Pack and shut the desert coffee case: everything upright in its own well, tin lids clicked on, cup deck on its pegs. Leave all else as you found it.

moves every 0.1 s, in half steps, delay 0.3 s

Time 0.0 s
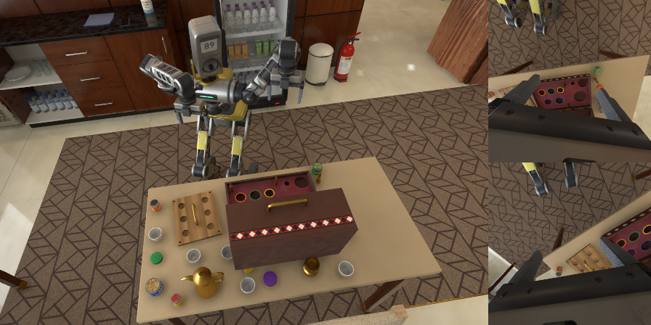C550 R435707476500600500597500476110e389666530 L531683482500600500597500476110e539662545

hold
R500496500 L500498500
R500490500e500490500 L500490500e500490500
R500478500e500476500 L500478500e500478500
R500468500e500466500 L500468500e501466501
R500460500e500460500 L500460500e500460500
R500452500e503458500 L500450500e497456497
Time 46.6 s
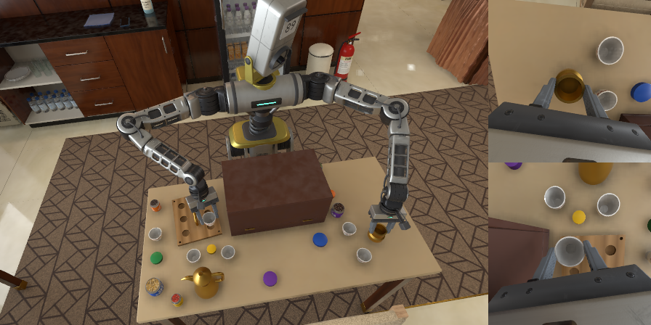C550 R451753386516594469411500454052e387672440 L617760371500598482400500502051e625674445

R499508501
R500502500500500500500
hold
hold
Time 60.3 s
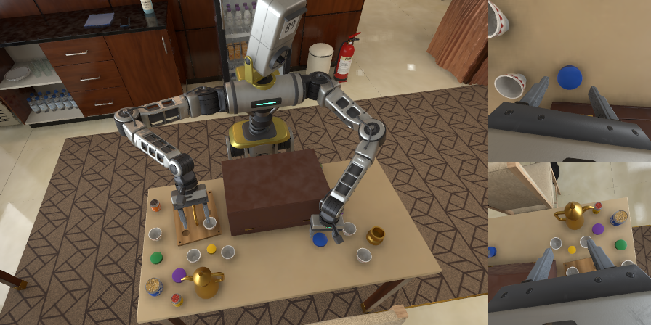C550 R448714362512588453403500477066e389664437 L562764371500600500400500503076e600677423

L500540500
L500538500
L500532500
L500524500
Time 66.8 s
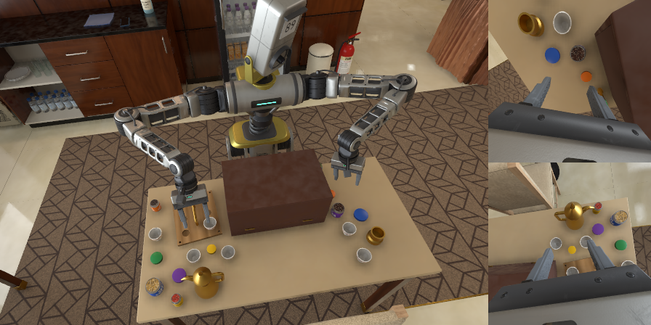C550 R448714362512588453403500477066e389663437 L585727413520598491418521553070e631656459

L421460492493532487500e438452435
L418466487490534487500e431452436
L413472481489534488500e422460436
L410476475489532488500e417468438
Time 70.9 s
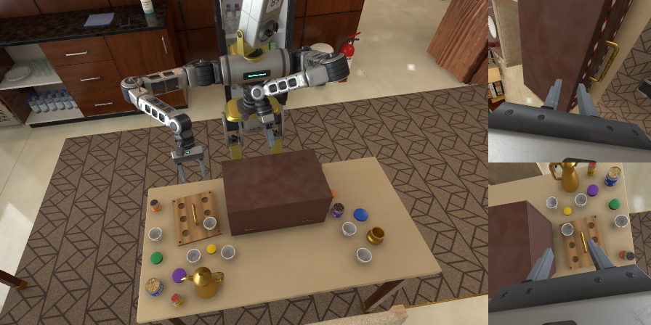C550 R441714409512588453403500477066e381663484 L517716452518581445487558581027e571641469

L495588530500500497500
L494584514502500496500
L494572503502500493500
L496556498502500493500
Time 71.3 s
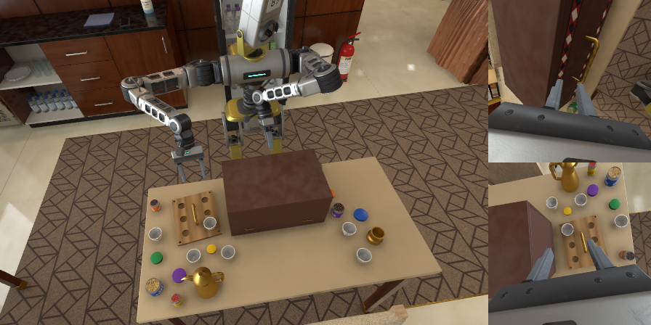C550 R441714409512588453403500477066e381663484 L516732461517581444486558580027e563651464

L497538497502500496500
L497524497502500496500
L499512499
hold
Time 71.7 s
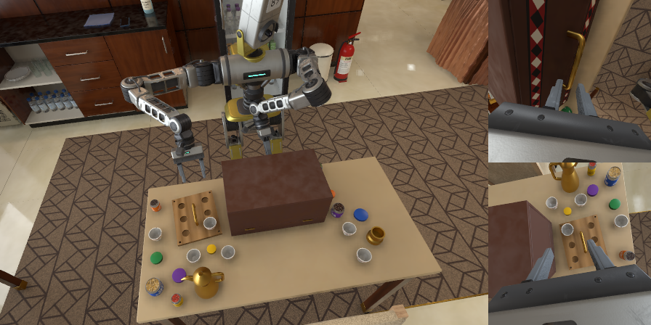C550 R441714409512588453403500477066e381663484 L515745461520581445489558581027e556660462

hold
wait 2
L502508496e497498500
L504516490
L508526482
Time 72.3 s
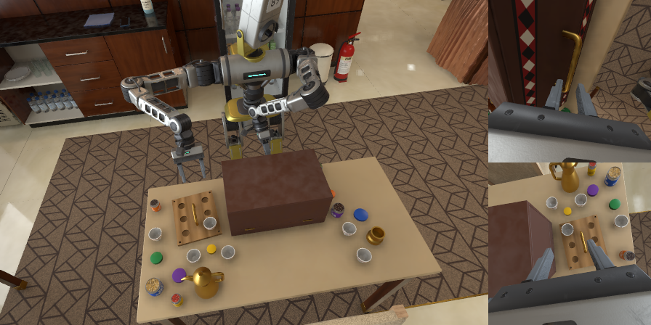C550 R441714409512588453403500477066e381663484 L515747461521581446489557581027e555661461

L509534478
L509534478
L508526482
L505520487
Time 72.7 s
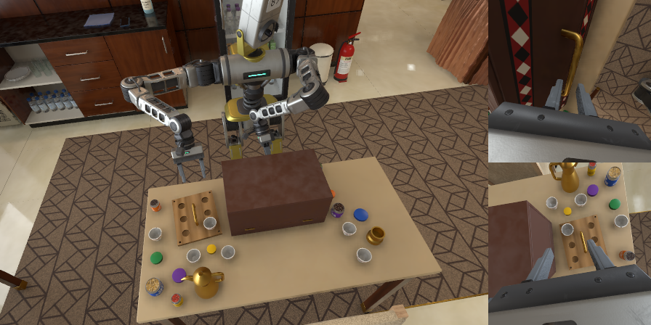C550 R441714409512588453403500477066e381663484 L517752457521581446489557581027e556663461

L504514490
hold
hold
hold
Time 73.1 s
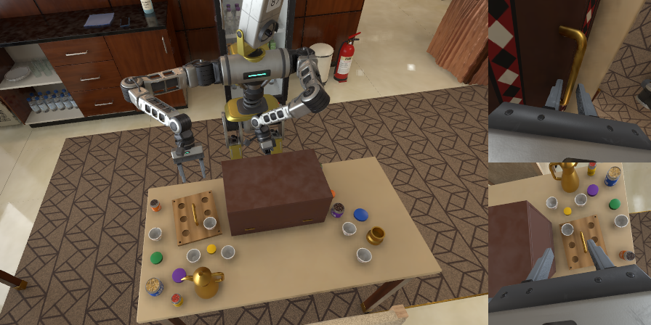C550 R441714409512588453403500477066e381663484 L518757454521581446489557581027e557666461

L499500499500500500480
hold
hold
hold
hold
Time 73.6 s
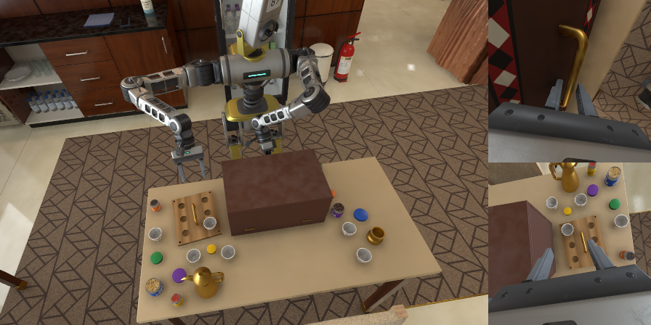C550 R441714409512588453403500477066e381663484 L518757454521581446489557581027e557666461

hold
L500500503500500500500
hold
L500494503
L500482500
L502458493
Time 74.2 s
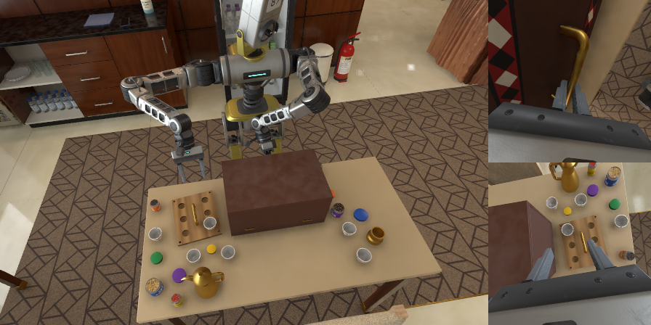C550 R441715409512588453403500477066e381663484 L518757454521581445489558581012e557666461

L502430484496500498500
L503414475493502498500
L505406465
L507404455494500500500e531424523
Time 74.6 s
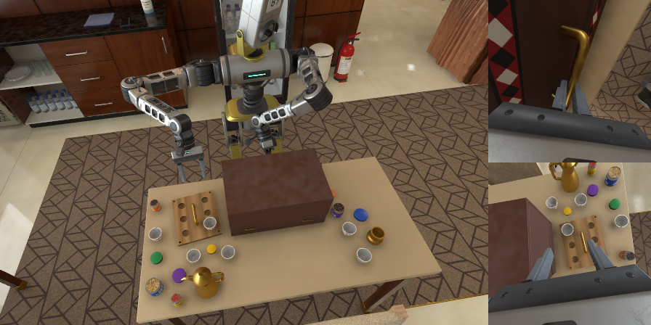C550 R441714409512588453403500477066e381663484 L518749452522581445489558581012e560660462

L507406446493500498500e532432525
L509410439493500498500e535446525
L509416431493500498500e533456523
L510422424492500500500e529464522
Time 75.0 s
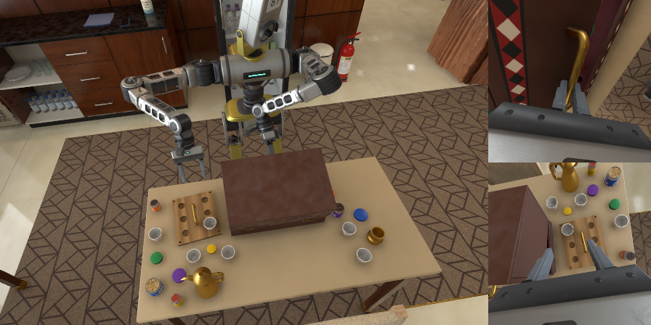C550 R441714409512588453403500477066e381663484 L519729444522579443489560579012e567645466

L512428417492500500500
L512434411494500500500
L514440407494500500500
L514448404493500498500
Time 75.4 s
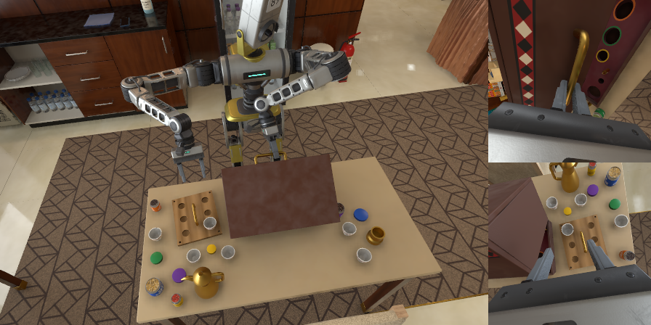C550 R441714409512588453403500477066e381663484 L521712429522577440489563577012e573638471

L512456403
L514464401494500500500
L512472400494500500500
L514478398494498500500
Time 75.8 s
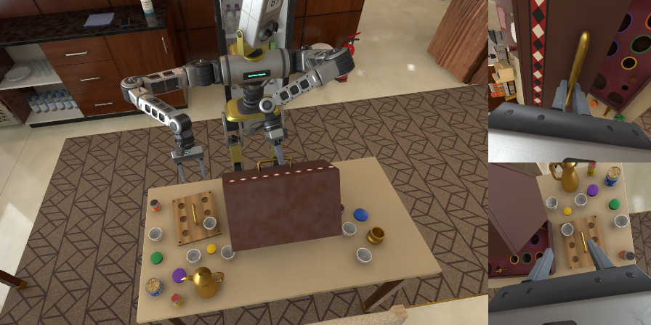C550 R441714409512588453403500477066e381663484 L524700410522575438490565575012e574637471

L514486398493498498500
L514492404
L512498414494500500500
L509502428494500500500
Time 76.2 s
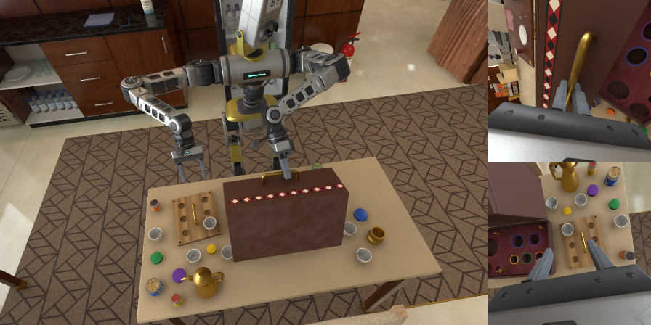C550 R441714409511588453403500477066e381663484 L527695391522573436490567574012e572640469

L507506441494498500500
L505506456
L504506469
L503504480
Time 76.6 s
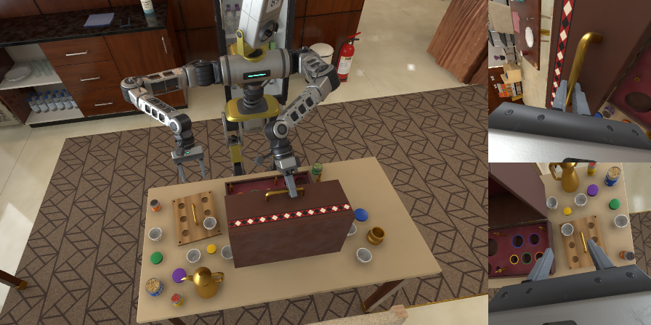C550 R441714409511588453403500477066e381663484 L529695372523571434491569571012e562650464

L502504487
L500502492497498500500
hold
hold
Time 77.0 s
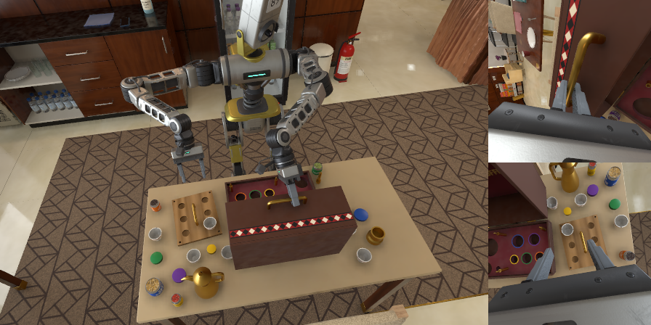C550 R441714409512588453403500477066e381663484 L530696366523571433491570571012e558653463

hold
L499500501499500501514
hold
L501500501
hold
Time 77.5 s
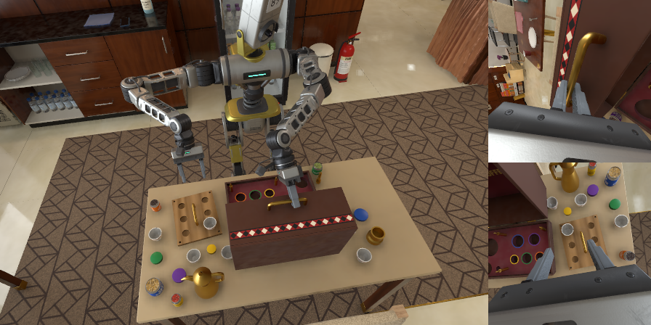C550 R441714409512588453403500477066e381663484 L530696366523570433491571570013e557654463

L498496504
L494486514
L496474528501496501500
L502466548504492504500
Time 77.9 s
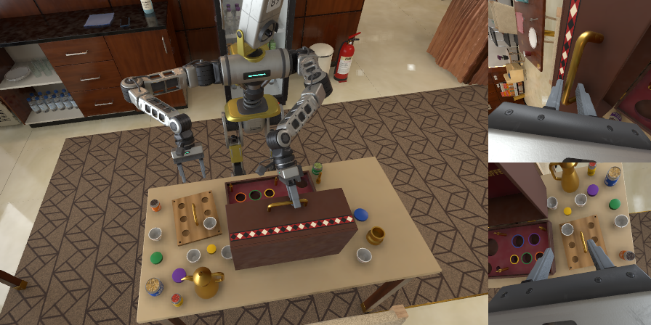C550 R441714409512588453403500477066e381663484 L530696366523570432491571570026e558653463

L517476558508484509500e538458517
L537494559511476514500e543466517
L548512556511470517500
L554518554512468519500
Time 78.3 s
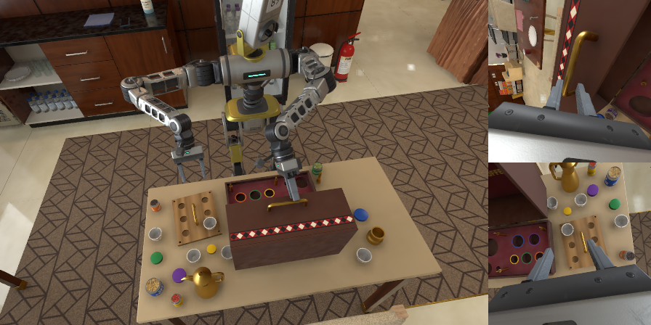C550 R441714409512588453403500477066e381663484 L530691374524571434486570571026e564646465

L554520551511468520500
L555522550509468521500
L555522550509470521500
L554522548508470520500
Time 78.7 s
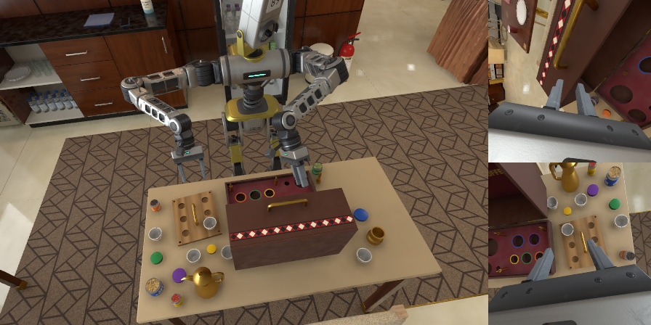C550 R441714409512588453403500477066e381664484 L540693386527579446462561570026e575642469

L554522548507470521500
L554524548505470523500
L555522547502470523500
L555522547501470524500
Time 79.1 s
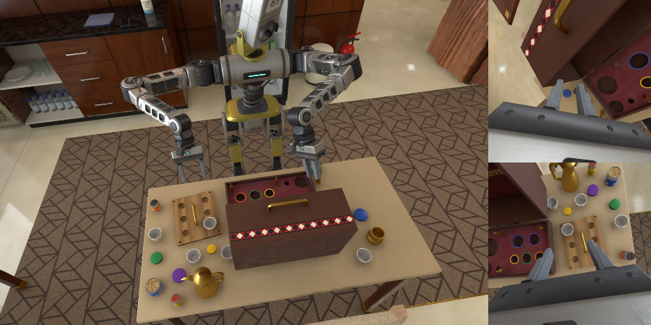C550 R441714409512588453403500477066e381664484 L552698396525586456438549561026e588643474

L555522547499470523500
L557524548499472523500
L557522548497472523500
L558522547495472524500e562518562
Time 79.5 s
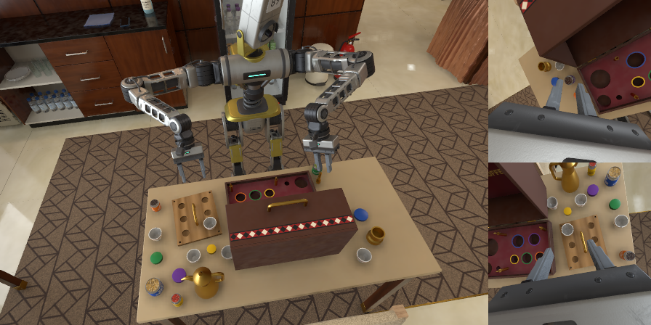C550 R441714409512588453403500477066e381664484 L564702407518591462418536546026e603646482

L560522548494472522500
L560522548491472522500
L560524548491472522500
L560524545490472521500
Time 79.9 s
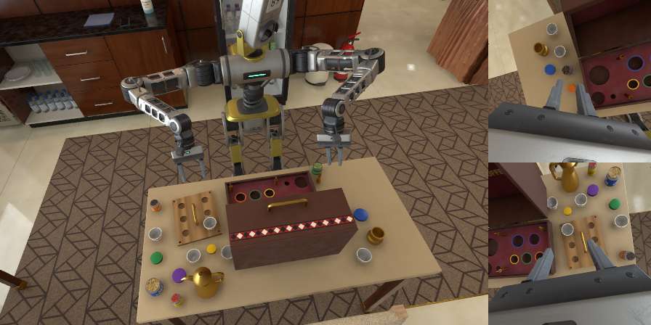C550 R441715409512588453403500477066e381664484 L576707417510592462406521526026e617650496

L553520541490476518500
L544516535491480514500
L536512526493484510500
L524508516494490506500
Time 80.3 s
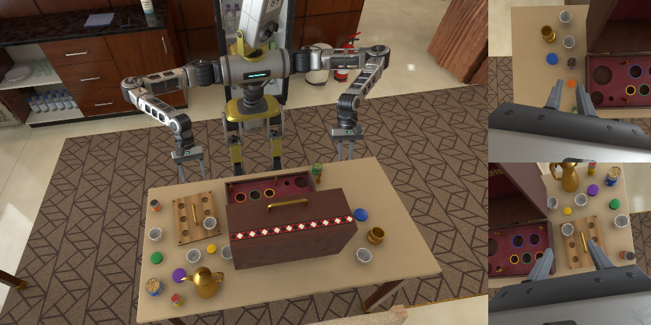C550 R441714409512588453403500476066e381664484 L589712427504590456400507504026e627658513

L512504510497494503500
hold
L501500501500500500500
hold
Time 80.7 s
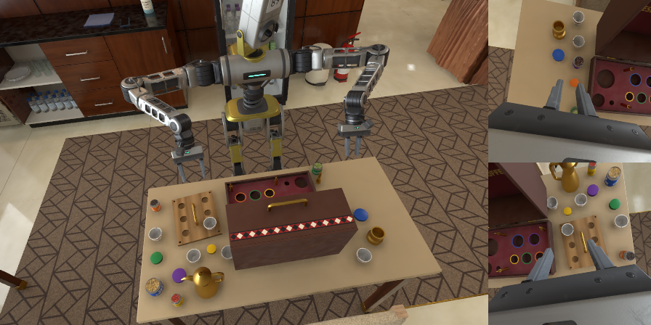C550 R441714409512588453403500477066e381664484 L595714432503588452400500494026e630662522

hold
B504500500
B514500500
L500502497 B528500500
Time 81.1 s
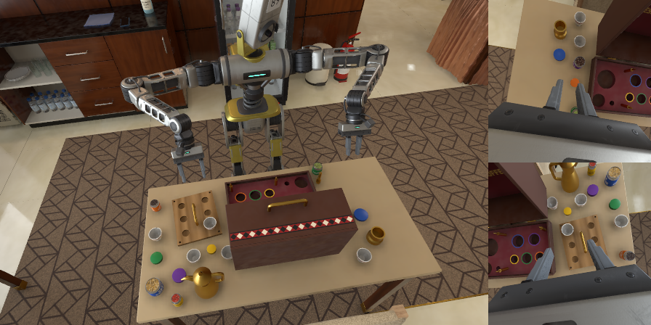C550 R441714409512588453403500477066e381664484 L596714433503587452400500494026e630662522

B542500500
B552500500
B558500499
B559500499
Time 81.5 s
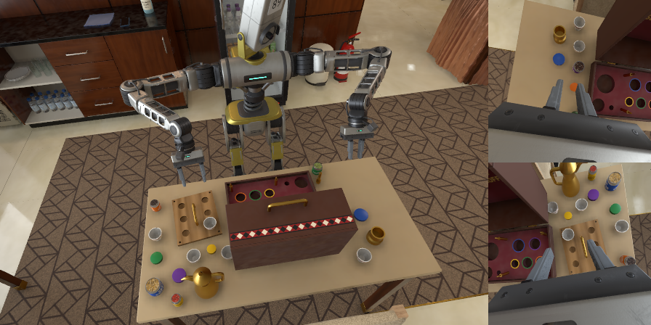C550 R442714402512587453403500477066e382664478 L597714425503587451400500494026e631662516

B557500500
L500500500 B550500500
B539500500
B525500500
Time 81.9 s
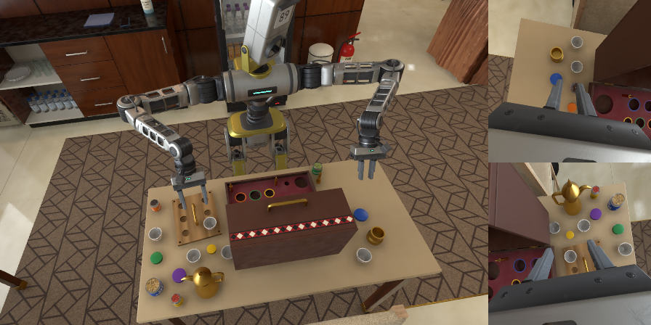C550 R446715374511588453403500477066e387664449 L601715397503588452400500494026e635662486

B511500500
hold
hold
hold
